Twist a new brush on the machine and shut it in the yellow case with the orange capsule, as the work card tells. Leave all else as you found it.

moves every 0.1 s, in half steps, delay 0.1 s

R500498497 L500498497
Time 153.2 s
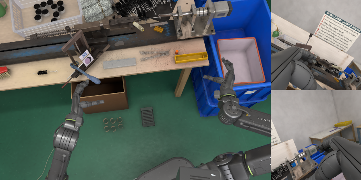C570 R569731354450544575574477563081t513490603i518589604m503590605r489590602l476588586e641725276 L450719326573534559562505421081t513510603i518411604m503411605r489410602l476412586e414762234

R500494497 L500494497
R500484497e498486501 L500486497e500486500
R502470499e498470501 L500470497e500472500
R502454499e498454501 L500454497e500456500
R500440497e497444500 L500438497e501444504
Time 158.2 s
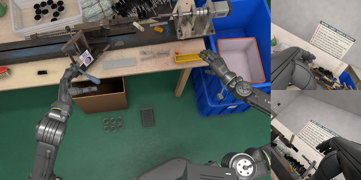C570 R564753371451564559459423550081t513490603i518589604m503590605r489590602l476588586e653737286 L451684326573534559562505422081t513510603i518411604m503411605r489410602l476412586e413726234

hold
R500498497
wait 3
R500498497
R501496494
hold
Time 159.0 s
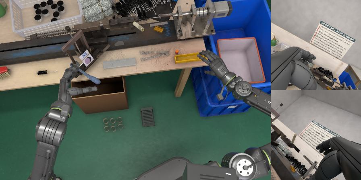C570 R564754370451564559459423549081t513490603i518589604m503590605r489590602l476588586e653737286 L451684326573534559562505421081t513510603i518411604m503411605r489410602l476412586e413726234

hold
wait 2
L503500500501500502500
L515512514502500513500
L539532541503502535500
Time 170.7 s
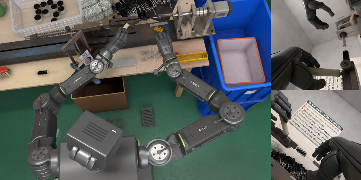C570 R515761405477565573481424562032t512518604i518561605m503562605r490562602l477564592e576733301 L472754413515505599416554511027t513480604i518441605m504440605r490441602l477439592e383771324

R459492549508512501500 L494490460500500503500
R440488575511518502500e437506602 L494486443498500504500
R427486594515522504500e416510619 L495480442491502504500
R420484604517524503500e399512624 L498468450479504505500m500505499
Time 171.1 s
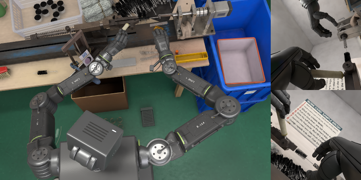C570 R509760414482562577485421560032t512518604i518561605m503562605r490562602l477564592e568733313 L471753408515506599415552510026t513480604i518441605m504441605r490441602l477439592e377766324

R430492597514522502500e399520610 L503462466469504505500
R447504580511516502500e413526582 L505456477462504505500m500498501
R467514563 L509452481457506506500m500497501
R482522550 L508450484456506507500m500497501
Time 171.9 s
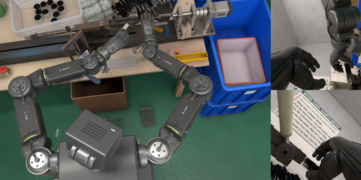C570 R498763437490555583493417555032t512518604i518561605m503562605r490562602l477564592e550738331 L474741401519542589413549495026t513480604i518441605m503442605r490441602l477439592e372729330

hold
hold
L498502497
hold
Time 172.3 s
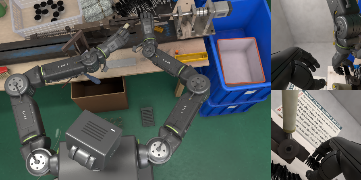C570 R497764438490555583493417555032t512518604i518561605m503562605r490562602l477564592e549738331 L474739400519546587413548493026t513480604i518441605m503441605r490441602l477439592e372727329

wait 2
Rt501504500i500496500m500496500r500495500l500495500
hold
Ri500496500m500496500r500495500l500495500
Rt500503500i500496500m500496500r500495500l500495500
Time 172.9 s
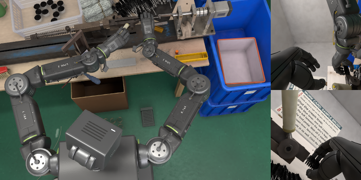C570 R497764438490555583493417555024t513521604i518558605m503558605r490558602l477559592e549738331 L474739400519546587413548494026t513480604i518441605m503441605r490441602l477439592e372727329

Rt500503500i500496500m500496500r500495500l500495500
Ri500496500m500496500r500495500l500495500
Rt500503500i500496500m500496500r500494500l500495500
Rt500504500i500496500m500496500r500499500l500495500
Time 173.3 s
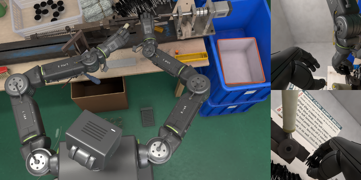C570 R497764438490555583493417555018t513523604i518553605m503553605r489553603l477553592e549738331 L474739400519546587413548494026t513480604i518441605m503441605r490441602l477439592e372727329

Rt500499500i500496500m500496500l500495500
Ri500495500m500495500l500495500
Rt500505499i500499500m500500499r500498499l500499500
Rt501512497i500498499
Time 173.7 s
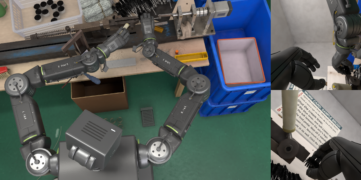C570 R498764438490555583493417555016t513521605i518550606m503550605r490552602l477547592e549738331 L474739400519546587413548494026t513480604i518441605m503441605r490441602l477439592e372727329

Rt501513497m500501499
Ri500496499m500498500l500499500
Rt500508498i500495498m500497499r500498499
hold
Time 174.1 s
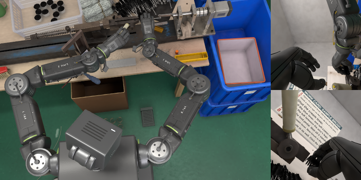C570 R497764438490555583493417555014t513525604i518551606m503552605r489553602l476548592e549738331 L474739400519546587413548494026t513480604i518441605m503441605r490441602l477439592e372727329

Rm500497499
hold
R496496495501500502500
R496492495501500504500
R496488495500500510500
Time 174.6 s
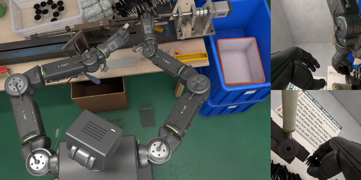C570 R497764438490555583493416555014t513525604i518551605m503551605r489552602l476547592e550738331 L474739400519546587413548494026t513480604i518441605m503441605r490441602l477439592e372727329

R498484497497500517500
R499480496498500521500
R500480493498500521500
R499484488498500518500
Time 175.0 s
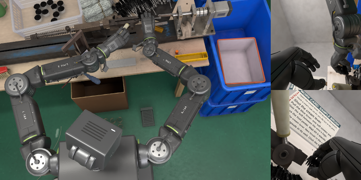C570 R498762438485555582500417556014t513525604i518551605m503551605r489552602l476547592e550738330 L474739400519546587413548494026t513480604i518441605m503441605r490441602l477439592e372727329

R499488481499500513500
R498492477e502508499
R499496468e506506495
R501498460
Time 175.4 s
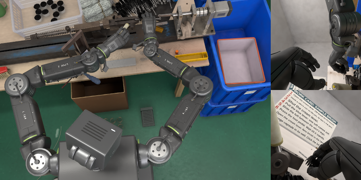C570 R498761436482555582506418556014t513525604i518551605m503551605r489552602l476547592e552738329 L474739400519546587413548494026t513480604i518441605m503441605r490441602l477439592e372727329

R503504439498500497500
R503512419494500495500
R503520402490498493500e542500462
R503524392487498492500
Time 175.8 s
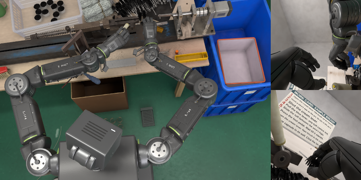C570 R499762427483556581505419558014t513525604i518551605m503551605r489552602l476547592e559737324 L474739400519546587413548494026t513480604i518441605m503441605r490441602l477439592e372727329

R504526389486498491500
R504526389484498492500
R503532394481498491500
R502536407477498492500e534500458
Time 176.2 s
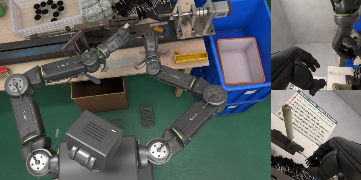C570 R500766409485563576501423564014t513525604i518551605m503551605r489552602l476547592e566736316 L474739400519546587413548494026t513480604i518441605m503441605r490441602l477439592e372727329

R500546428471496491500e522494472
R500554448464496491500
R499562464457496492500
R497566472453496492500
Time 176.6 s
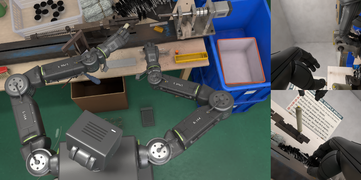C570 R501774398487575565497434575014t513525604i518551605m503551605r489552602l476547592e569735312 L474739400519546587413548494026t513480604i518441605m503441605r490441602l477439592e372727329

R498566477451496491500
R498566480451496491500
R497566482454496491500e484486522 Le537502513
R497564485458496493500e482490523
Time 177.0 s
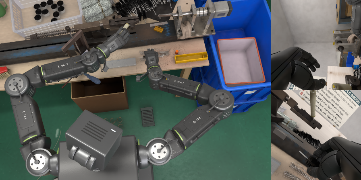C570 R502785394489590542492457590014t513525604i518551605m503551605r489552602l476547592e568733314 L474739400519546587413548494026t513480604i518441605m503441605r490441602l477439592e372727329

R497564490468498493500e480498527
R496560495478498496500e480510524
R496560501488500497500e480518524
R495560504e479522525
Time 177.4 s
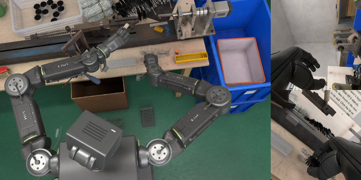C570 R502795393491596526490473596014t513525604i518551605m503551605r489552602l476547592e565732317 L474739400519546587413548494026t513480604i518441605m503441605r490441602l477439592e372727329

R496550505e481524521
R496538505e486522515
R497524502
hold
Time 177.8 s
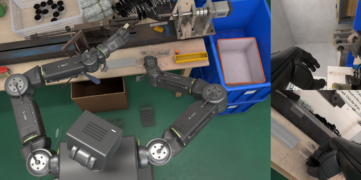C570 R502803394492597525490475596014t513525604i518551605m503551605r489552602l476547592e563735319 L474739400519546587412548494026t513480604i518441605m503441605r490441602l477439592e372727329

hold
hold
Rt499508498i499495499r501499500
hold
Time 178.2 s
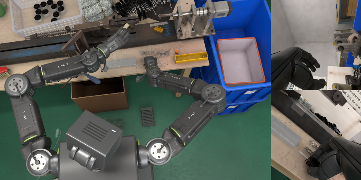C570 R502804394492597525490474596014t513525604i518551605m503551605r489552602l476547592e563736319 L474739400519546587413548494026t513480604i518441605m503441605r490441602l477439592e372727329

hold
hold
R496504495
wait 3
Rt499504499i500497499m500499499r500499500
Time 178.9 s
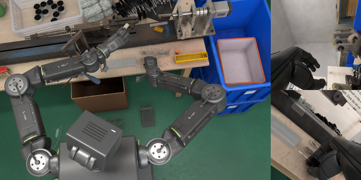C570 R501804394492597525490474596014t513525604i517551605m503551605r490552602l476547592e563736319 L474739400519546587413548494026t513480604i518441605m503441605r490441602l477439592e372727329

Rt500499500i500499500m500499500r500499500
Ri500501500m500501500r500501500l500501500
Rt500498500i500502500m500502500r500502500l500502500
Rt500497500i500502500m500503500r500503500l500503500
Rt500496500i500503500m500503500r500503500l500504500
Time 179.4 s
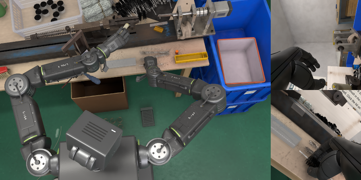C570 R501804394492597525490475596016t513525604i517553606m503553605r490554602l476549592e563736319 L474739400519546587413548494026t513480604i518441605m503441605r490441602l477439592e372727329

Rt500492501i500506500m500505500r500505500l500508500
Rt500491501l500509500
Rt500490501m500503500l500508500
Rt499490501l501505500
